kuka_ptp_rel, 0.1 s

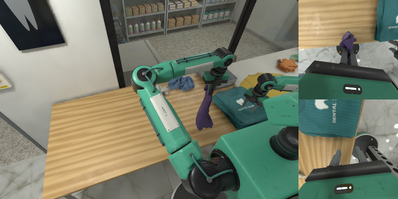R joints 100 76 -101 138 -90 87 -49, 380 -320 221, -1 0 -100, -94 -35 1, 48. L joints 110 14 -88 104 112 -92 75, 453 -46 383, -1 0 -100, -27 -96 1, 7. Torso joints 674. Base. Camera -24 441 990, 64 -19 -74, -30 -95 -2

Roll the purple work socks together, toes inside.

L: PTP_REL {A1 0.69, A2 -1.43, A3 0.68, A4 -0.87, A5 0.74, A6 -0.68, A7 -0.18}
L: GRIP(7.1)
